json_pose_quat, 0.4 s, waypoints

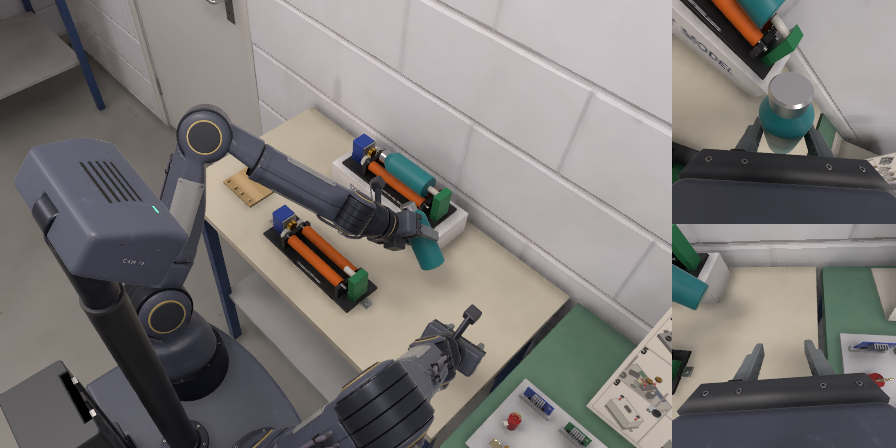R 509 -197 118, 69 16 -70, 22 -98 -1, 58. L 594 22 157, 69 -23 -68, 39 -67 63, 55. Base. Camera -47 -468 1176, 40 49 -78, 78 -63 1
{"right": {"position": [0.509, -0.197, 0.118], "rotation": [0.045, -0.918, -0.099, -0.382], "gripper": 0.058}, "left": {"position": [0.594, 0.022, 0.157], "rotation": [0.249, 0.860, 0.320, 0.311], "gripper": 0.055}, "base": [0.000, 0.000, 0.000]}

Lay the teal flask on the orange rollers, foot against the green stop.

{"right": {"position": [0.509, -0.197, 0.117]}, "left": {"position": [0.524, 0.067, 0.184], "rotation": [0.348, 0.808, 0.445, 0.167], "gripper": 0.044}}
